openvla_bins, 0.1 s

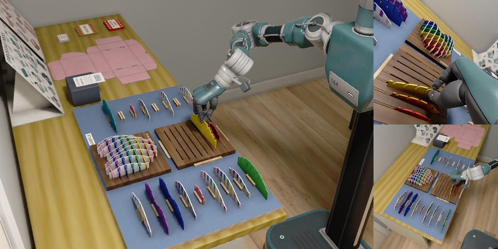R 55 -18 1456, -9 80 59, -94 12 -31, 0, tips 15 39 124, 17 51 125, 6 45 63, -10 42 56, -22 42 51. Camera 947, -1 -81 -59

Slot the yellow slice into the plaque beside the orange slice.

127 128 129 128 129 132 0 128 128 128 128 128 128 128 128 128 128 128 128 128 128 128
